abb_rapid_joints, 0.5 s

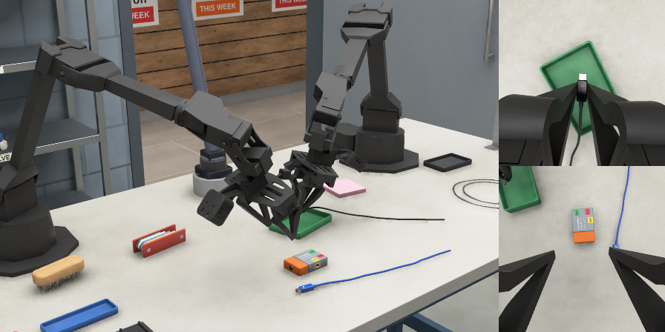R joints 36 25 83 23 61 113, 429 -113 94, -4 40 -92, 100 7 -2, 66. L joints 57 24 94 15 53 125, 281 45 42, -9 -26 -96, -97 24 2, 11. Camera 1316 -725 594, -80 50 -33, 54 84 -2
T_ROB_R: MoveAbsJ [36.2,25.2,82.8,23.4,61.4,113.1], vmax, fine, tool0;
T_ROB_R: g_MoveTo 65.9;
T_ROB_L: MoveAbsJ [57.4,24.1,93.6,15.3,53.2,125.4], vmax, fine, tool0;
T_ROB_L: g_MoveTo 10.8;

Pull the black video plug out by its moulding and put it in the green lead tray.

T_ROB_R: MoveAbsJ [36.1,25.2,82.8,23.3,61.6,113.1], vmax, fine, tool0;
T_ROB_L: MoveAbsJ [57.6,24.1,94.9,15.7,50.5,125.1], vmax, fine, tool0;
T_ROB_L: g_MoveTo 0.8;
